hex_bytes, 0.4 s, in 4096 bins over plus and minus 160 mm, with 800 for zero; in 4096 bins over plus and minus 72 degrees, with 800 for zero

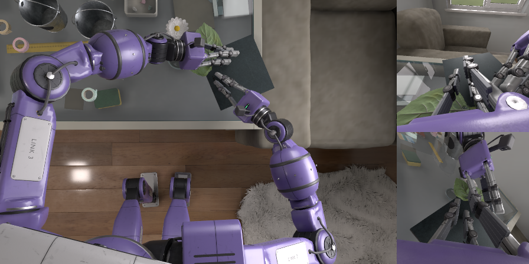R 105 942 164, -64 40 66, 56 -34 75, 15. L 125 940 256, 92 40 5, 16 -24 -96, 14. Camera 1004, 3 100 0, 100 -3 0

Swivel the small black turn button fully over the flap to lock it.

81E7F77FC7A07DF82DE3D800800800800800800E46
